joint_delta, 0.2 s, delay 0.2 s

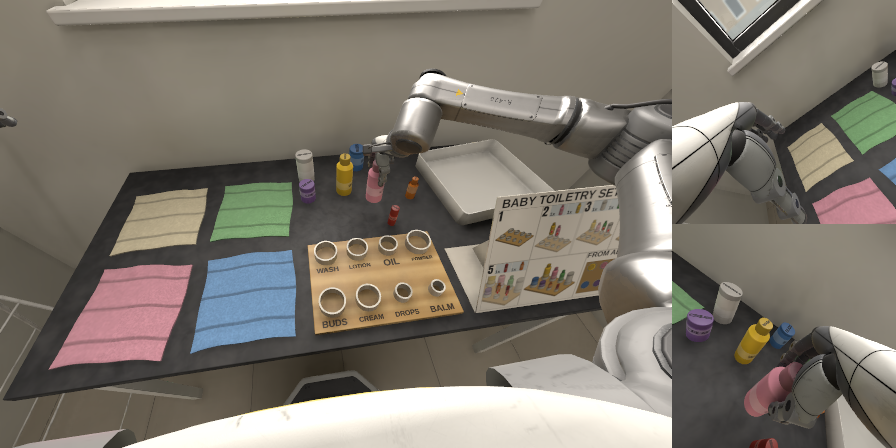R joints 67 62 -63 106 -127 70 -116, 638 -197 170, 1 0 -100, 100 -1 1, 41, tips 14 21 134, 26 78 135, 6 77 135, -11 47 60. L joints 20 86 18 127 85 -94 41, 498 455 427, 0 0 -100, -100 0 0, 104, tips 9 10 133, 25 -112 135, 7 -113 135, -11 -113 131. Torso joints 737. Base. Head -8 52. Camera 130 -9 628, 61 -9 -79, -14 -99 0

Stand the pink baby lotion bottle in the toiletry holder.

R504487496617474583599485t501522495i499489498m501491497r500499500 L500500500500499500500500
